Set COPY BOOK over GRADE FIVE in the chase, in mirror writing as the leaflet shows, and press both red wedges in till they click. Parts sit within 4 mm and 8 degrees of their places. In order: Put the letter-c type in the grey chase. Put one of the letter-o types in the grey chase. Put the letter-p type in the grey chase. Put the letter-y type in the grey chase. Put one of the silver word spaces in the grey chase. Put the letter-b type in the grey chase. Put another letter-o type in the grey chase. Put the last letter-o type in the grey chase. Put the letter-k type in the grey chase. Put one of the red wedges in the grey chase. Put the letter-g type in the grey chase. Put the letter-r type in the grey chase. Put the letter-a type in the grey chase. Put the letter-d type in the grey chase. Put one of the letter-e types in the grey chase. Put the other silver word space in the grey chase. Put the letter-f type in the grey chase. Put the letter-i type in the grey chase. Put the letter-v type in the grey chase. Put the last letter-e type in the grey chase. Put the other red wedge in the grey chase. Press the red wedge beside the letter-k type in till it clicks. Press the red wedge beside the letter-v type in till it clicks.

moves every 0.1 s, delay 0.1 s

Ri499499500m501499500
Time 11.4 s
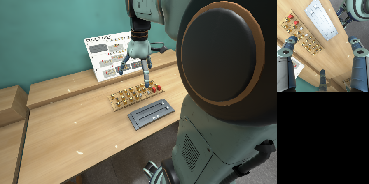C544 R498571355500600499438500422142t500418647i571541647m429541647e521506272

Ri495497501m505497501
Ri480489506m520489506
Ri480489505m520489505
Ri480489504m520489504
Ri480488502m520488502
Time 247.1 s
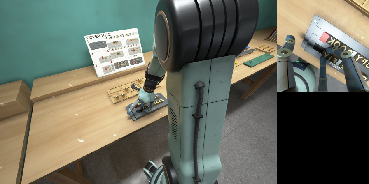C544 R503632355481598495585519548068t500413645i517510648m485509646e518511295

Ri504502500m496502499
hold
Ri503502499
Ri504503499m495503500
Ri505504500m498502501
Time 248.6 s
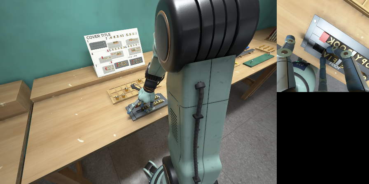C544 R503632355481598495585519548071t500413645i519509648m481511647e518511295

R500473515i502502500m498502500
R499469527m500499499
R499473538499500499500i501501499
R499479546499499499500
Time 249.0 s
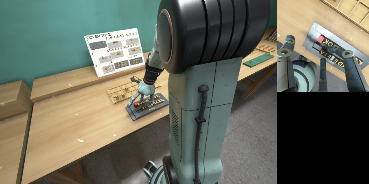C544 R503622361481598495585519548076t500413645i521512648m478514647e518510293

R499485550499499500500
R499490551499500500500
R499494552499500499500
R498497552
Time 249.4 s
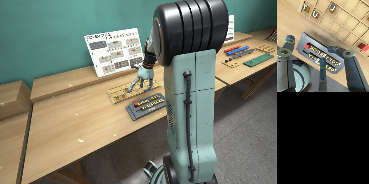C544 R502614382482598493585519548075t500413645i521512647m478512646e518516308

R498501552500500500500
R498504552500500500500
R498509551
R497513549500499500500
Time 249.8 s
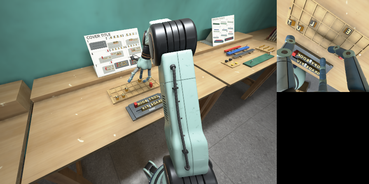C544 R501615407483598491585519549075t500413645i521512647m478512646e518532332

R497520545
R496525538500500500500
R496524525
R497519511501500500500
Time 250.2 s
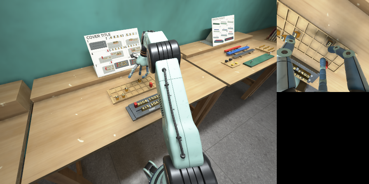C544 R500622424483598490585520549075t500413645i521512647m478512646e518547345

R498512503
R498506500
hold
hold
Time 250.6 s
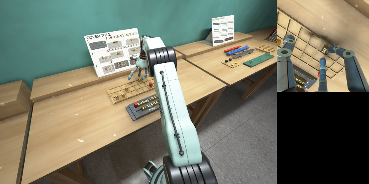C544 R499628427483598490585519549075t500413645i521512647m478512646e518551347

hold
R498506499
R495511499
R495512499
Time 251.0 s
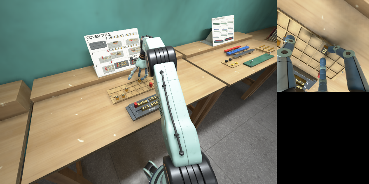C544 R499629427483598490585519549075t500413645i521512647m478512646e518551347

R496510499
R498506499
R499504499
hold
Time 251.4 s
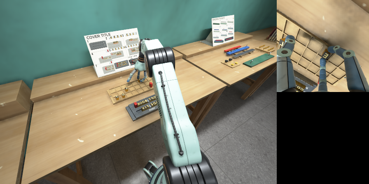C544 R497633426483598490585519549075t500413645i521512647m478512646e517552348

hold
hold
Ri496498501m504498501
hold
Ri496498500
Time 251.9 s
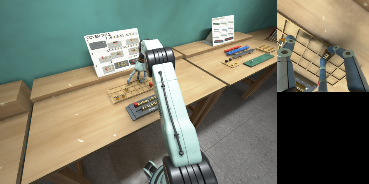C544 R497634426483598491585519549072t500413645i519511647m480511647e517552348

Ri496498499m505497499
hold
Ri497499499m505497498
Ri495498499m506497498
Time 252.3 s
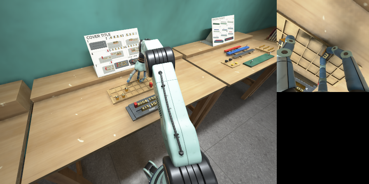C544 R497634426483598491585519549069t500413645i517509647m483509647e517552348

Ri493498498m507497498
Rm507498498
Ri492498497m508499498
Ri491499497m509500497
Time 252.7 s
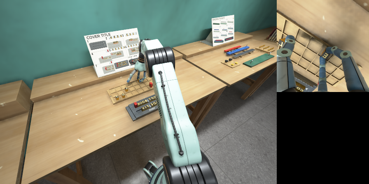C544 R497634426483598491585519549067t500413645i517509647m484508647e517552348

Ri490499496
R500498500
R500490498
R500482492501500500500
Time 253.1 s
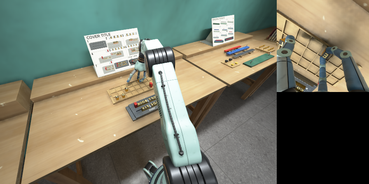C544 R497633426483598490585519549067t500413645i516509647m484509647e517552347

R500477476502500501500
R501477460503499501500
R501481450503499501500
R501487446503499502500
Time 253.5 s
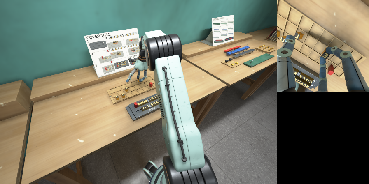C544 R497623411482598495584518551067t500413645i516509647m484509647e516533332

R501492445503500502500
R502495445503500502500
R502497444503499502500
R502498443503499502500
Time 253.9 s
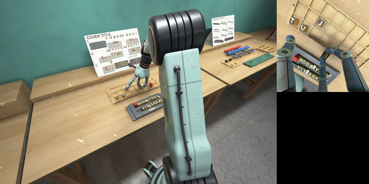C544 R498621390479598500583518552067t500413645i516509647m484509647e516520316

R501500443503499501500
R501502445503499501500
R501505446503499502500
R501507450502500502500
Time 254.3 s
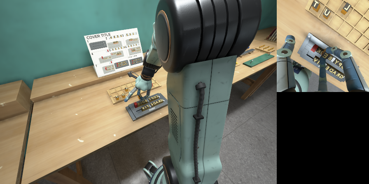C544 R498622363476597506582517554067t500413645i516509647m484509647e518509290

R501509463501500501500
R501510478
R500508490500499500500
R500504497
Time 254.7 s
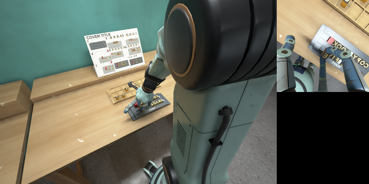C544 R499625352475596508582517555067t500413645i516509647m484509647e519507281

R500502500
hold
hold
hold
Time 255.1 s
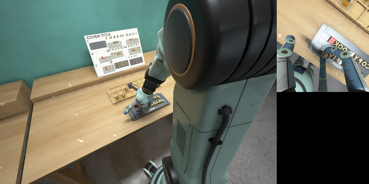C544 R499626352475596507582517555067t500413645i516509647m484509647e519508282

R501504500499502501500
R501509501499503501500
R501510501
R500507501
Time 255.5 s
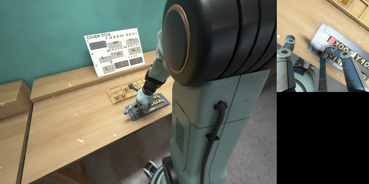C544 R499629352474596507583518553067t500413645i516509647m484509647e519508285

R500504500
R500503499
R501502498
R501501497
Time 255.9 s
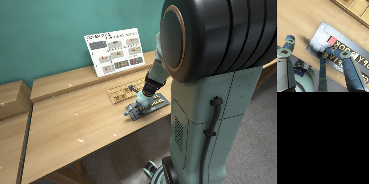C544 R499630352474596507583518553067t500413645i516509647m484509647e519508286

R500501499495500498500
R499502502491500495500
R498504505488500493500i498500499m502499498
R499504505488500493500i498500500m503499498
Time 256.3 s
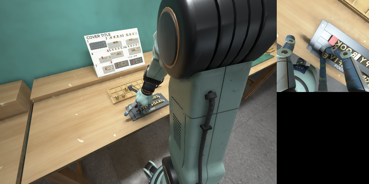C544 R499631352480598496584519551068t500413645i517509647m484509647e517510291

R500503504492500496500
R501502502m505499497
Ri498500499m507498497
Rm508498497
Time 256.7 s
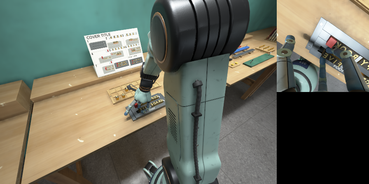C544 R499632353484598490585519549067t500413645i517508647m484508646e516511296

Rm507500498
Rm507501499
Ri504502500m499504499
Rm497504499
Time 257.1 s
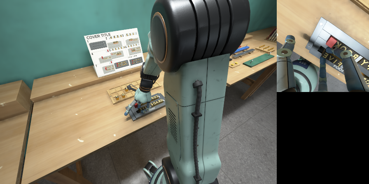C544 R499632353483598490585519549067t500413645i518508647m484509647e516511296

Ri504502499m497503499
R500501501i504503500m496502499
Ri506504501m496500500
Ri508505502m498499500
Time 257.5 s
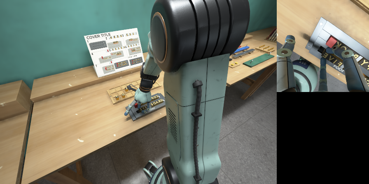C544 R499632353483598490585519549071t500413645i518508645m480512645e516511296

Ri507505503m499499501
hold
Ri506503502
Ri506503502
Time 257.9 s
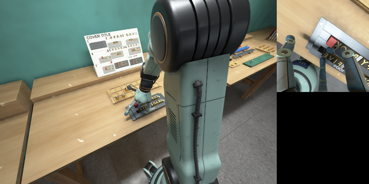C544 R499632353483598490585519549072t500413645i519509646m479511646e516511296

Rm501500500
hold
Ri505502502
R500500501
R500493502
R501485506i505502502
R506479516
R511478527i499501500m499500500
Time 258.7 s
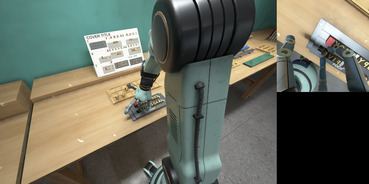C544 R500629354483598490585519549075t500413645i523510647m480511646e517511295

R515482538500501500500m499501500
R517487543i498501499
R518492545500501499500
R518495545
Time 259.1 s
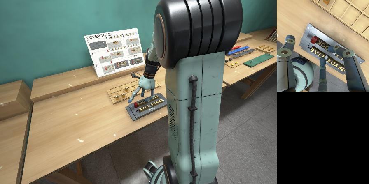C544 R506621371483598490585520549075t500413645i522512647m479512646e518514305

R518497546501501500500
R518498546i500501500
R517501545501501500500
R517503545
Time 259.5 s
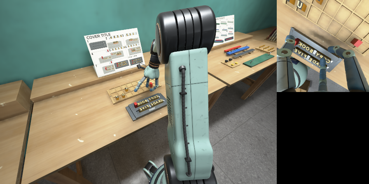C544 R513619388483598490586520548075t500413645i521512647m479512646e521520316

R515505543
R514507539501501500500
R509509528
R504510517
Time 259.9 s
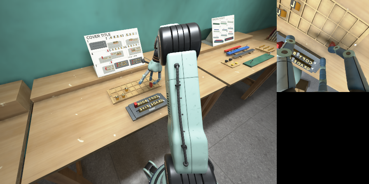C544 R520622408483598490586519546075t500413645i521512647m479512646e525532333

R500508507
R499505501
hold
hold
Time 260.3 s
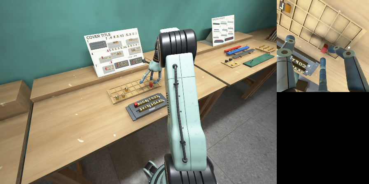C544 R521625411483598491586519546075t500413645i521512647m479512646e525534335

hold
R497505499
R495510498
R495511498
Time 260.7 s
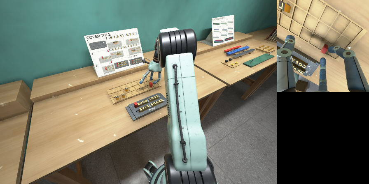C544 R520626411483598491586519546075t500413645i521512647m479512646e525534335

R496509499
R497507499
R498504499
R499502499
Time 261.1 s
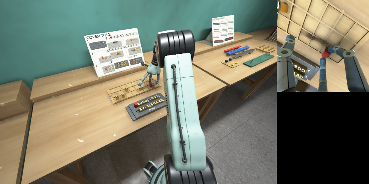C544 R518630410483598491586519546075t500413645i521512647m479512646e524535336

hold
hold
Ri496498500m504498500
Rm504498500
Ri496497500
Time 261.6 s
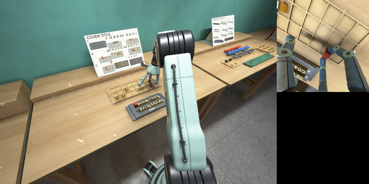C544 R518630410483598491586519546072t500413645i519511647m481511646e524535336

Ri496497500m504498500
Rm503498500
Ri496498499m504498500
Ri494498498m504498500
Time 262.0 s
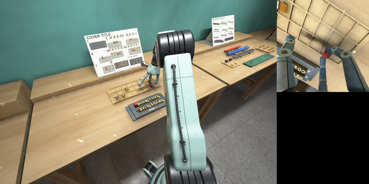C544 R518630410483598491586519546069t500413645i517509647m483509647e524535336

Ri493498498
Ri492498498m505499500
Ri492499497m507499498
Ri492500497m509500497
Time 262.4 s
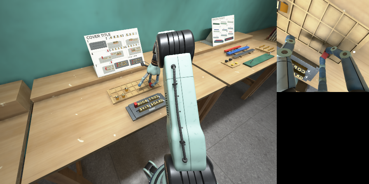C544 R518630410483598491586519547067t500413645i515508647m482508648e524535336

hold
R500499500
R499492499
R498484495
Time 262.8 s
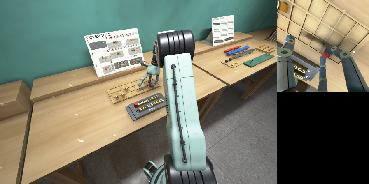C544 R518630410483598491586519546067t500413645i516509647m483509648e524535336

R494478483501500501500
R489477470502500502500
R485481461502500502500
R484486456502500502500
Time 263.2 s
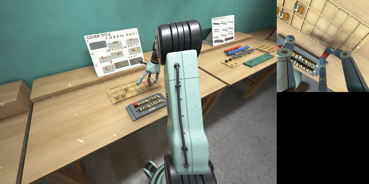C544 R514620399481598494586520547067t500413645i516509647m483509648e522524323

R484491454502500503500
R483494454501500503500
R483496453501499503500
R483498454502499503500
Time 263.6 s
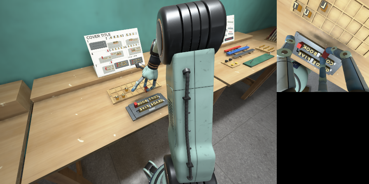C544 R507617381478597497585521548067t500413645i516509647m483509648e520516309

R483501454502500503500
R483502454502500503500
R484504456
R486507460501499502500
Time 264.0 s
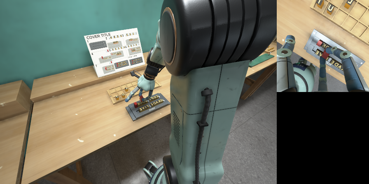C544 R499618359474596501584523549067t500413645i516509647m483509648e519508287

R489509471501499502500
R493509483
R497507493
R499505498
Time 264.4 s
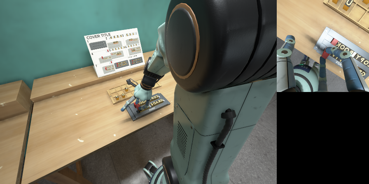C544 R496621350472596502583523550067t500413645i516509647m483509648e519507281

hold
hold
hold
R501505500501501501500
R502511499502502501500
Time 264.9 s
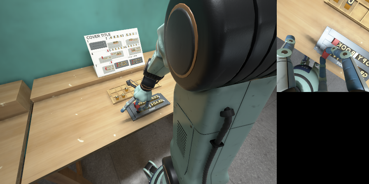C544 R496622350472596501583524550067t500413645i516509647m483509648e519507281

R501511499
R500507500
R500505500
hold
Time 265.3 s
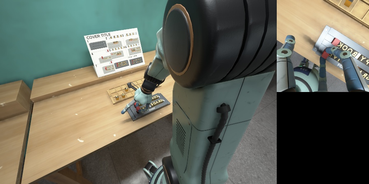C544 R496626350471596503584524549067t500413645i516509647m483509648e519508283

R501502498
R502501497499500500500
R500501499495500498500
R498502503491500495500
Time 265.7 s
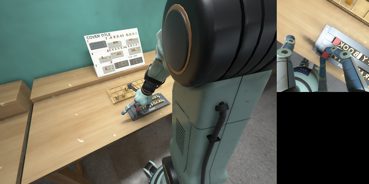C544 R496627349471596502584524548067t500413645i516509647m483509648e519508285

R496504506488500494500
R497505507488500494500i499500499m503499498
R498504505492500496500
R499503502497500498500
